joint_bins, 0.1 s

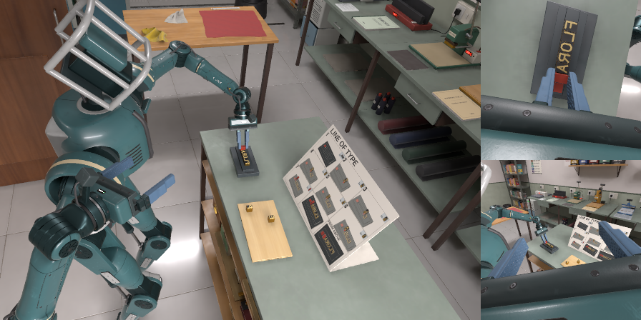R joints -17 66 87 128 -36 71 -21, 232 -291 525, 54 84 -7, 83 -52 22, 110. L joints 77 72 -95 97 -74 57 -58, 453 318 61, 12 -42 -90, -97 -26 -1, 19. Torso joints 439. Base. Camera 388 -794 1083, 4 71 -71, 100 4 9

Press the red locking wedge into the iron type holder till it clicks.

128 128 128 128 128 128 128 255 128 128 128 128 128 128 128 0 128 128 128 128
